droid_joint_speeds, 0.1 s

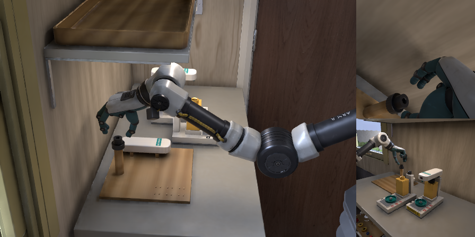R joints 55 4 70 -9 -72 -7, 714 -309 150, 20 -26 -94, 98 0 21, 47, tips 15 16 124, 24 77 125, 6 78 125, -10 40 66, -21 39 60. Torso joints 314. Base. Camera 490 676 715, 5 -88 -47, -100 -7 2

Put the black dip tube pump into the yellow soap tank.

[-0.07, 0.00, -0.01, -0.01, 0.07, 0.02, 0.51, 0.000, 0.000, 0.000, 0.000, 0.000, 0.000, 0.000, 0.000, 0.000, 0.000, 0.000, 0.000, 0.000, 0.000, 0.000, 0.000, 0.000, 0.000, 0.00]
